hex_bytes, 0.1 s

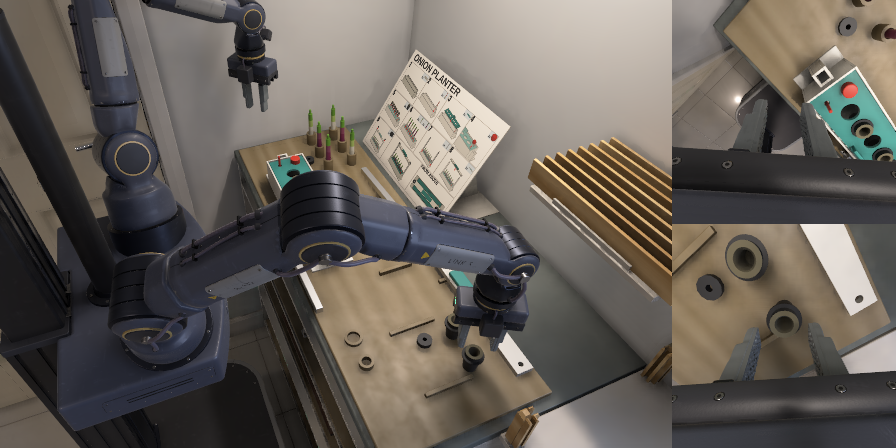R 253 759 499, 0 100 0, 99 0 -14, 46. L -198 640 1113, -1 100 0, 91 0 -40, 32. Base. Camera 854, 0 69 73, 100 0 0

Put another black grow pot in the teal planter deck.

8037FF8317F17F380095D800800800800800800B6A800800800
